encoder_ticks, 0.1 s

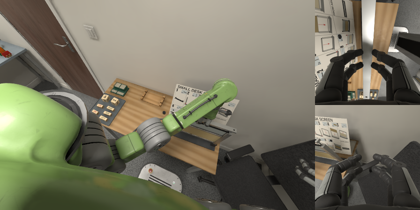R joints 72 -25 83 51 95 -125 60, 386 -521 1102, 74 20 -64, 26 -97 -1, 25, tips 19 -21 146, 18 21 146, -18 20 147, -18 -21 146. L joints -37 -1 78 33 55 -142 94, 455 -88 1055, 0 0 -100, -100 -3 0, 18, tips 19 16 145, 18 -17 145, -18 -17 145, -18 16 145. Torso joints 824. Base. Camera 96 25 1656, 49 21 -85, 40 -92 0
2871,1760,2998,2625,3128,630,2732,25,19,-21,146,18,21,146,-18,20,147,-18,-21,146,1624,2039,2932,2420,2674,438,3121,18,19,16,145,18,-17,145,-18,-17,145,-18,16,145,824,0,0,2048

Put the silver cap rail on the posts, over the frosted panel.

2871,1760,2998,2625,3128,630,2732,26,19,-20,146,18,20,147,-18,20,147,-18,-20,146,1626,2037,2928,2427,2671,446,3114,3,19,-5,135,18,13,130,-18,13,130,-18,-14,129,824,0,0,2048
